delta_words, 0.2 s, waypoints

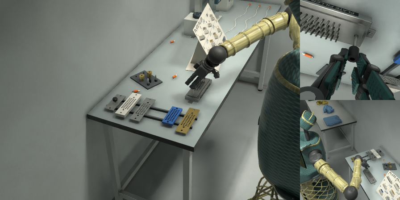R 160 1037 1584, -49 83 27, -48 0 -88, 19. Base. Camera 1140, -3 58 81, 100 5 0

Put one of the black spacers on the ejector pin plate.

R left 1 down 5 tipaway 0 close 9 B500500500
